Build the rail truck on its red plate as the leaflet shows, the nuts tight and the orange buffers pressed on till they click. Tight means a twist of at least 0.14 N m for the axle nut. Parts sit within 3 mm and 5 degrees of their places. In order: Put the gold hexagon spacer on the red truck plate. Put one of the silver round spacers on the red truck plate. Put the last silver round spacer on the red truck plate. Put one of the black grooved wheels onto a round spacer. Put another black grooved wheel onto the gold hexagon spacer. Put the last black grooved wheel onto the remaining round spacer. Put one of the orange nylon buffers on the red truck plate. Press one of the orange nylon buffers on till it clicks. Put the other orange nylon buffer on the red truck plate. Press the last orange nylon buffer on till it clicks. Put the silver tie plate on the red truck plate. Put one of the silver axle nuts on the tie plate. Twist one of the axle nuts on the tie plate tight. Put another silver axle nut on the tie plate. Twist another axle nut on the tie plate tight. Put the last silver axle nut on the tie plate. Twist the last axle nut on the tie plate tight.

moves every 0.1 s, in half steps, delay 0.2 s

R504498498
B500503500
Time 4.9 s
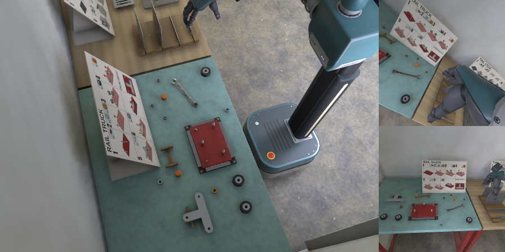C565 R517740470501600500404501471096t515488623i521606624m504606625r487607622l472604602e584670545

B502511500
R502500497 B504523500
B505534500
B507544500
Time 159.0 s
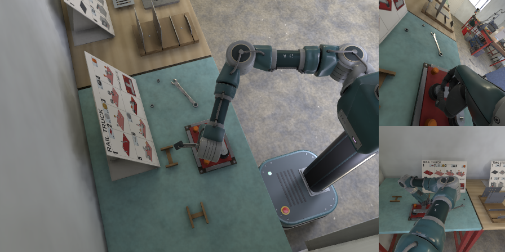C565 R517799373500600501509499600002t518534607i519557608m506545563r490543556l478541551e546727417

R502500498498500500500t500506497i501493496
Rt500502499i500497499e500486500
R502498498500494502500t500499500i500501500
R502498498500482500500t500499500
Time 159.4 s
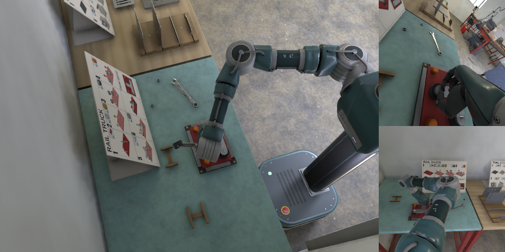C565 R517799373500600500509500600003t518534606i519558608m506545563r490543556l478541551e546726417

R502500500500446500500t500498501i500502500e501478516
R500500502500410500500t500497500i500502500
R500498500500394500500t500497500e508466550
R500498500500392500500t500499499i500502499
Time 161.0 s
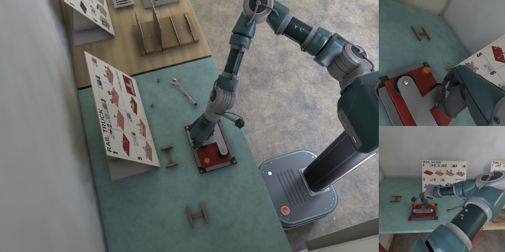C565 R516800372501600501436501423008t518530606i518563608m506543574r490540565l479539559e560705453

R500498500500466502500
R502500498500466500500
R504500498500464500500e506574532
R504500498500452500500e508588532
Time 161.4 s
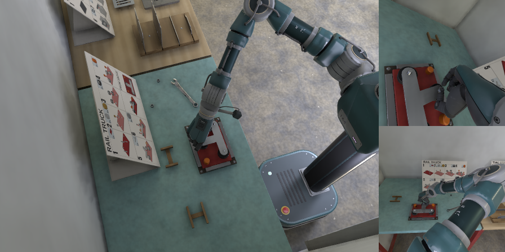C565 R515799372500600500457500410008t518530606i518563608m506543574r490540566l479539560e560706453

R504500498500438500500
R504498496500428500500
R504498494500414500500
R506500496500400500500e465534440
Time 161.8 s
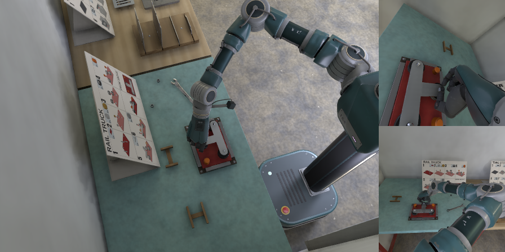C565 R516799372500600501498501400008t518530606i518563608m506543574r490540566l479539560e560721455

R506500496500392500500
R504498496500390500500
R506500498502390500500e461510398
R506500500502390502500
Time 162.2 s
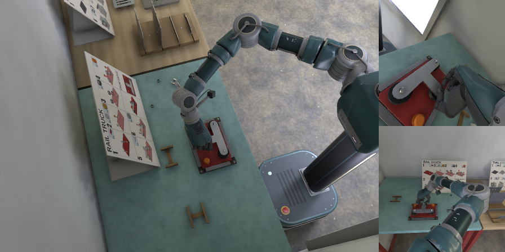C565 R516799371500600499568499427008t518530606i518564608m506543574r490540566l479539560e552727440

R504498500502390502500
R506500502504390502500e482494409
R504498502504390502500
R502496502504392502500
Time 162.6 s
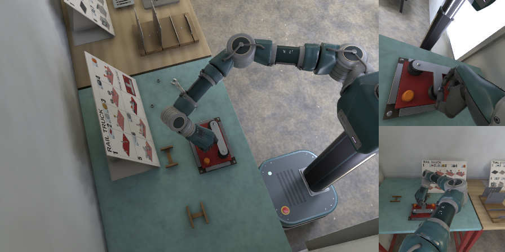C565 R517799371501600498599499488008t518530606i518564608m506543574r490540566l479539560e548728426

R502498502504424502500
hold
hold
hold
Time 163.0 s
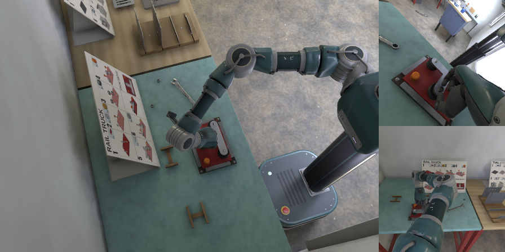C565 R517799372501600500587499549008t517530606i518564608m506543574r490540566l479539560e546726414

R500500498500500502500t500502500i500498500
Rt500505500i500495500
R502500500500502502500
Ri501495500
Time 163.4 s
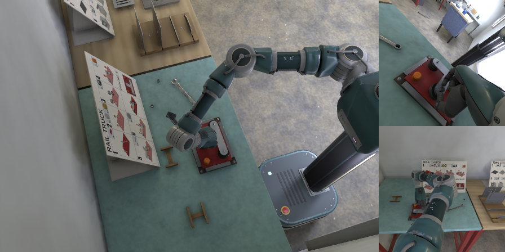C565 R517799372500600500587500549006t518532606i518562608m506543574r490540566l479539560e546726414

Rt500498500i500499500
R502498500500506500500t501501498i501497498m500500499r500500499l500500499
R502498500500524500500t501505497i501494496m500500497r500500497l501500497e500502504
R502500498500548500500t501507496i502492495
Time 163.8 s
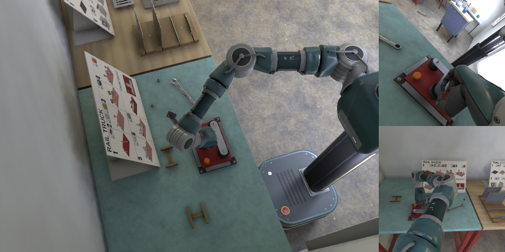C565 R517799372500600500588500547004t518533606i518559608m506543574r490540566l479539560e546726414

R500498498500576502500i501493496m500500497r500500497l501501497e504510532
R500498498498600502500t500507497i501492496m500500497r500500497l501500497
R500498500498612500500m500500497l500500498e514504575
R500498500498614500500m500500497r500500497l500500498
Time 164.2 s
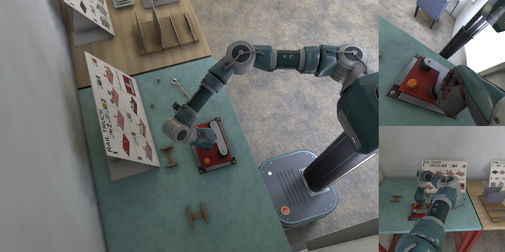C565 R516800372499600501600501497001t518535605i518558607m506543570r490540562l479539556e547728422

R500498498498614500500m500500497l500500498e529498597
R498498500498614500500t502507497m500500497r500501497l500501498
R498498500498614500500e543486598
R500498500498610502500m500501498r500501498l500501498
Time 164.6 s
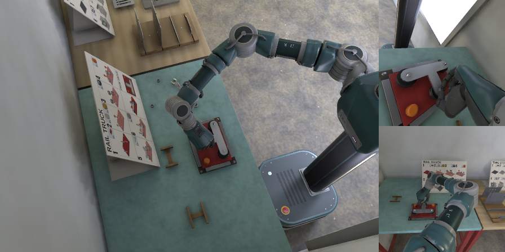C565 R516800372500600501564501424001t517535605i518558607m507543566r490540559l479540553e553727441

R500496500496600502500e537472570
R500498500498588502500
R500498500498578502500m500501498r499501499l500501499
R502496500498564502500e510446510
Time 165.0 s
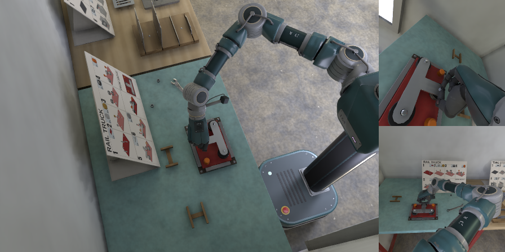C565 R516800372500600501496501400001t518535605i518558607m507544564r490541557l478541551e560721455

R502496500498550502500
R502496500500544500500e500454490
R502498500500544500500e502478498
R504498500500546500500e504506508
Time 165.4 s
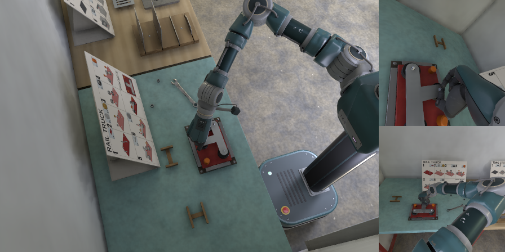C565 R516800373499600500457500410002t518535605i518558607m507545562r490542556l478542551e561710456

R504498500500554500500e509542522
R504498498500562500500e507564520
R502498500498566500500e503566512
R502498500498578500500
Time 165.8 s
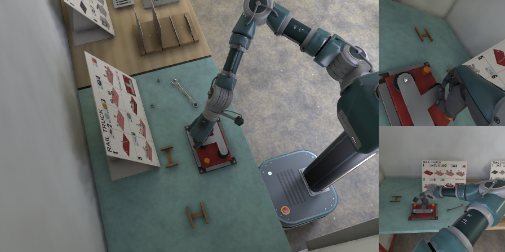C565 R516800373500600501426500433002t518535605i518557607m507545562r490542556l478542551e563717459

R502498500500594502500
R502496498500606502500
R502496498500610500500e456522424
R502496498500612500500e456518412
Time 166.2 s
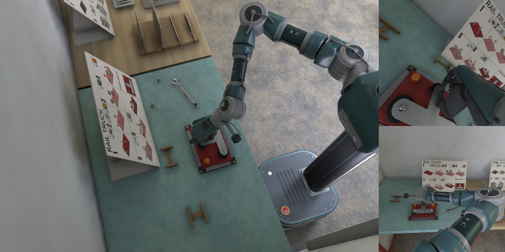C565 R516800373500600500400500493002t518535606i518557607m507545562r490542556l478542551e558726453

R504496498500614500500e459510408
R502496498500614500500
R502496498502614500500e476522417
R504498498500614498500e478496415
